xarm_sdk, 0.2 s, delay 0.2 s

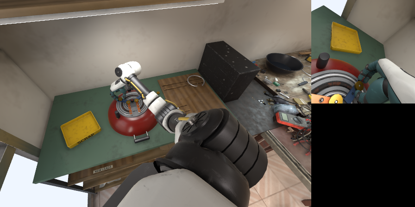R 544 -338 133, -1 -1 -100, 75 66 -1, 24, tips 16 27 124, 25 66 125, 6 67 125, -11 43 57, -22 41 51. Base. Head -51 51. Camera 40 -65 732, 40 -49 -78, -78 -63 0
arm.set_servo_cartesian([544.2, -338.4, 133.2, -179.4, 0.1, 131.3])
arm.set_gripper_position(216)
arm.move_thumb(16.2, 27.4, 124.1)
arm.move_index(24.6, 66.1, 125.3)
arm.move_middle(6.1, 67.4, 124.9)
arm.move_ring(-10.5, 42.6, 56.6)
arm.move_little(-21.7, 41.2, 51.5)
base.move(0.0, 0.0, 0.0)
head.move(-51.0, 50.9)

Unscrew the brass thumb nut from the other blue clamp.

arm.set_servo_cartesian([543.9, -336.8, 135.9, -179.9, 0.3, 81.1])
arm.set_gripper_position(238)
arm.move_thumb(15.2, 25.4, 124.1)
arm.move_index(23.6, 67.1, 125.3)
arm.move_middle(6.1, 68.4, 124.9)
arm.move_ring(-10.5, 40.6, 60.6)
arm.move_little(-21.0, 38.2, 56.0)
base.move(-0.2, 0.0, 0.0)
